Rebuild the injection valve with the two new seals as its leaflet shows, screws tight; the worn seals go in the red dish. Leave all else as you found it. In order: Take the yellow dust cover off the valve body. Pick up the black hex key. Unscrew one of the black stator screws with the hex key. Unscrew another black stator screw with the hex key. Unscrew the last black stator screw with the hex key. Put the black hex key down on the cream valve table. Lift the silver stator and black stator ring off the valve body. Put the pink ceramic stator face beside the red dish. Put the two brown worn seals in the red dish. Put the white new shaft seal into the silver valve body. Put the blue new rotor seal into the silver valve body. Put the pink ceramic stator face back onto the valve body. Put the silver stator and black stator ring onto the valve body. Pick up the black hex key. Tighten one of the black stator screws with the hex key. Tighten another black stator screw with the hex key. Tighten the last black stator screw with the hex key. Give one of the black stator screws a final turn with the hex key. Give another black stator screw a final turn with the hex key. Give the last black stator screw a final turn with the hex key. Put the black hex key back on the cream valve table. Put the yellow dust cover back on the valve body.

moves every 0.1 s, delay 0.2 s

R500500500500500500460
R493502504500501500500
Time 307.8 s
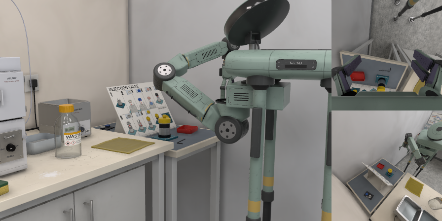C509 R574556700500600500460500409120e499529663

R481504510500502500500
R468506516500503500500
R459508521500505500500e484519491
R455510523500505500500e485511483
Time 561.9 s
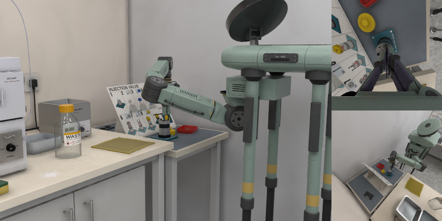C509 R499580744500600500540500408003e488542658

R500500509501557501500e501497507
R502500508501557500500e500500507
R504500507500556500500e499503508
R505500507500556500500e501499507
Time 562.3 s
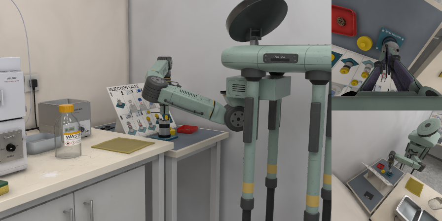C509 R499580748500600500456500410003e488542662

R507500506500557500500e500502507
R507500504500556500500
R507500503500553499500
R505497501500533499500
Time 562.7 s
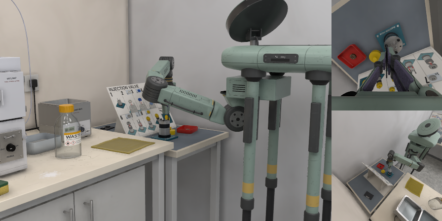C509 R501580751499600500407499462003e488543664

R501495500501507500500
R497495499501476500500
R493498497500453500500
R492500496500444500500
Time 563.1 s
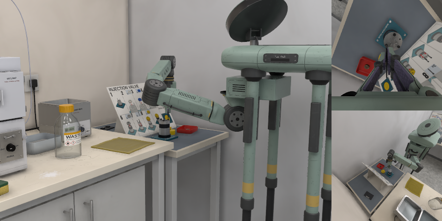C509 R502578751500600501401500485003e488545666

R493500495500442500500
R495500493500441499500
R496500492500441500500e505487488
R498500491500442500500
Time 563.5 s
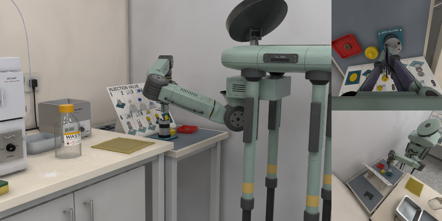C509 R499578749500600500437500422003e489540663

R500500491500441500500
R502500491500442500500e503493490
R504500492500443500500e500499492
R505500493500441499500e500501494
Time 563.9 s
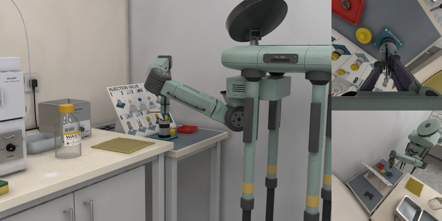C509 R499578745500600500518500402003e492533657

R507499495500442499500e500501496
R508500496500441500500e501499497
R508500498500441500500e501497498
R508500500500442500500e502495499
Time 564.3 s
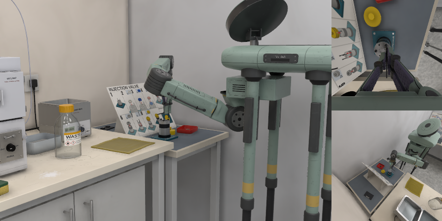C509 R501578743500600500587500451003e492533654

R508500501500441500500e500499502
R508500503500442500500e499502505
R507500505500442500500e500501506
R506500506500441500500e498504509
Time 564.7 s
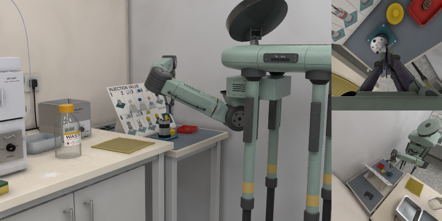C509 R505578743500600500590500544003e492532655

R505500507500441500500e497506510
R503500508500442500500e500500509
R501500509500441500500e502496508
R499499509500441500500e499502509
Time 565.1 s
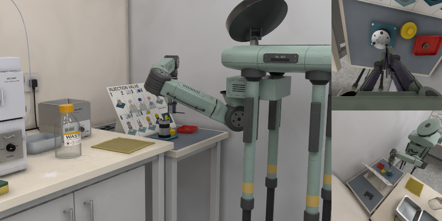C509 R507579746500600500525500597003e492533658

R498500508501445500500e500499507
R498501506500459500500
R498500503500477500500
R499499501500490500500
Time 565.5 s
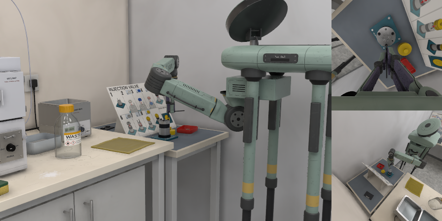C509 R507578749500600500455500590003e492533661

R499500500500497500500
hold
hold
R500501500
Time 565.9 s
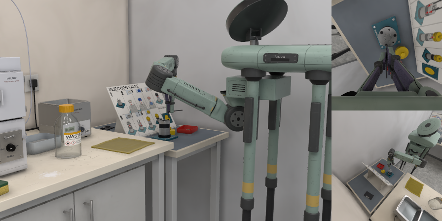C509 R506578749500600500443500582003e493531661

R500502500
R500504500
R500505500
hold
R500501500
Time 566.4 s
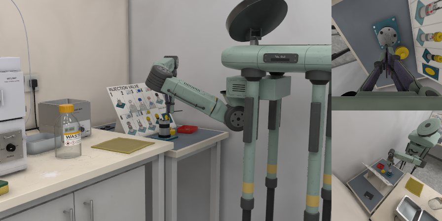C509 R506580749500600500444500583003e493531661

hold
hold
R502500497500522500500
R503500494500545500500
R502500492500554499500e490523498
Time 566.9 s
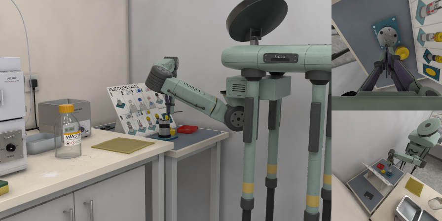C509 R507580749500600500446500584003e493531661

R501500491500555499500e490525498
R499500491500556500500
R498500492500556500500e498506495
R496500493499554500500e499503495
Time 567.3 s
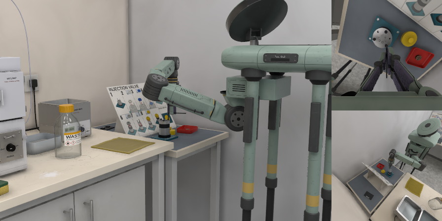C509 R507580746500600501523499597003e489540660

R495500494500555501500e501498494
R493500495500555501500e499503495
R493500496500555500500e500500495
R492500498499555500500e501498497
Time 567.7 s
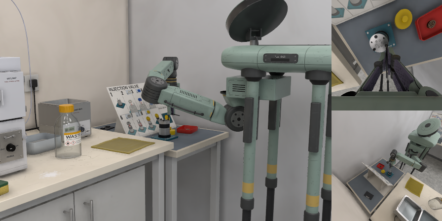C509 R506580743500600500587500550003e488542658

R492500499500555501500e502495497
R492500501500556501500e499502501
R492500503500555500500e500499502
R493500505500555500500e500500504
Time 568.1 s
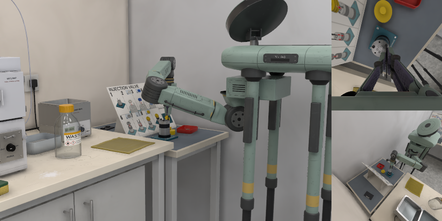C509 R502580742500600500596500471003e488542656

R494500506500556501500e501497504
R495500507500556501500e500500506
R497500507500555500500e500500506
R498500508500555500500e500500507
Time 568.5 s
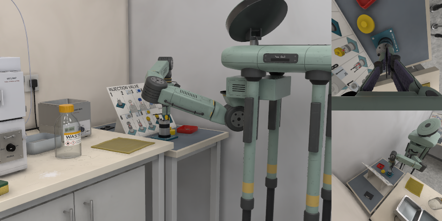C509 R499580744500600500544500410003e488542657

R500500508500554500500e499502508
R502500508500555500500e501498507
R503500508501556500500e500501507
R505500507500556500500e500500506
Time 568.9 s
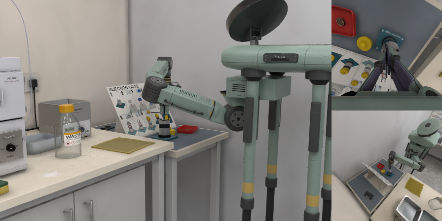C509 R499580748500600500465499406003e488543661

R506500506500554500500e500500506
R507500504500556500500e499505506
R507500503500551499500e497511507
R504497501500530499500
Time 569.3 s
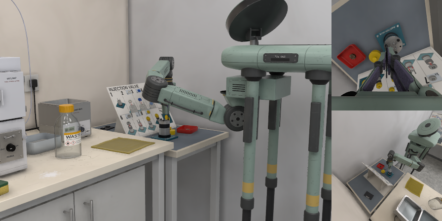C509 R501580751499600500407499462003e488542664

R501495500500505500500
R497496498500476500500
R493498497500453500500
R492500496500444500500
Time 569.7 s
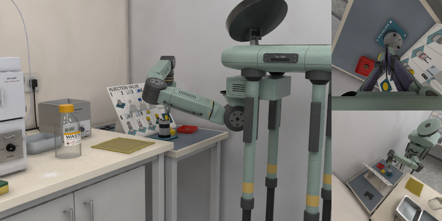C509 R502579751500600500400500491003e488544666

R493500494500442500500
R495500493500442500500e504489488
R497499492501441500500
R498500491500441500500
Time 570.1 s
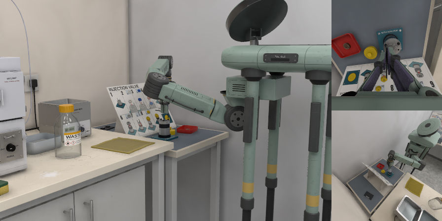C509 R499579749500600500438500421003e490538662

R500500491500441500500e504492490
R503500492500442500500e503495491
R504500493500443500500e500500493
R505499493500442500500e501498493
